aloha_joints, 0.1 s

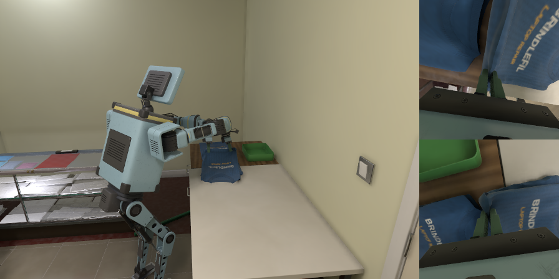R joints 116 14 -111 56 -91 72 85, 676 -167 112, 21 -16 -96, -65 -76 -2, 8. L joints 105 -4 -87 59 82 -89 22, 548 -61 113, 0 -1 -100, -65 -76 1, 8. Torso joints 440. Base. Camera -761 -1356 875, 67 66 -34, 70 -72 -1
[1.832, -0.070, -1.518, 1.022, 1.428, -1.548, 0.383, 0.07, 2.032, 0.238, -1.943, 0.982, -1.593, 1.260, 1.487, 0.07, 0.440, 0.000, 0.000, 0.000]

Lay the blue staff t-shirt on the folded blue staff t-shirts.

[1.815, -0.073, -1.524, 0.989, 1.415, -1.531, 0.355, 0.07, 2.008, 0.207, -1.950, 0.937, -1.613, 1.233, 1.487, 0.07, 0.440, 0.000, 0.000, 0.000]
